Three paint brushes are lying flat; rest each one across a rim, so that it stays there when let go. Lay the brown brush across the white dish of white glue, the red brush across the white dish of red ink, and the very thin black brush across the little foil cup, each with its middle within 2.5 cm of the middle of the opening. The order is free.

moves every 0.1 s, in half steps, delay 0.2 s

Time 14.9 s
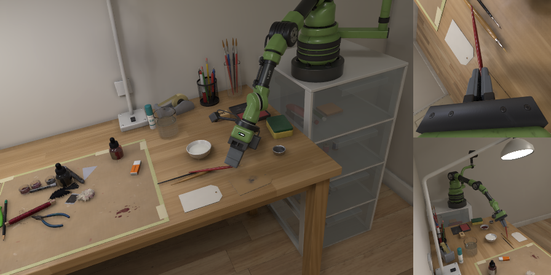C534 R501641425453581464519549585003

hold
hold
R501510499
R503520500500498500500
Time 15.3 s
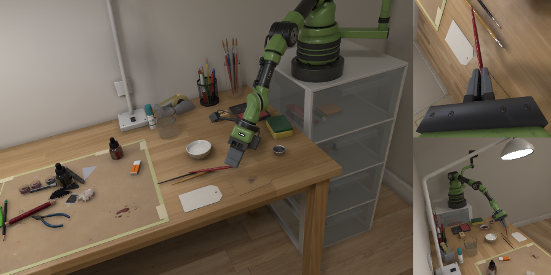C534 R501641425453580463518549585003

R516522503506498500500
R530518511510496498500
R545510516515496498500
R555504519518496498500
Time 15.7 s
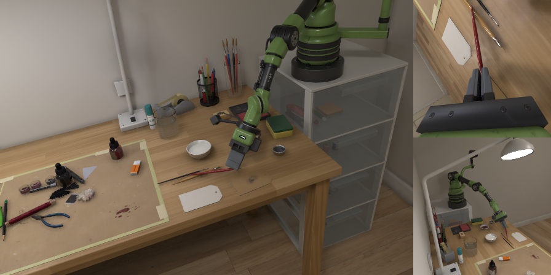C534 R502644425453581464518549586003

R559500521521498497500
R562500523521498497500
R562500523522498496500
R562500523522496496500
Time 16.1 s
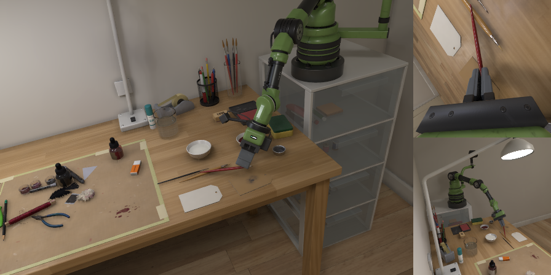C534 R510644428454584471517540590003

R562500523522496496500
R561500525522496496500
R561500525521496497500
R559496523521498497500
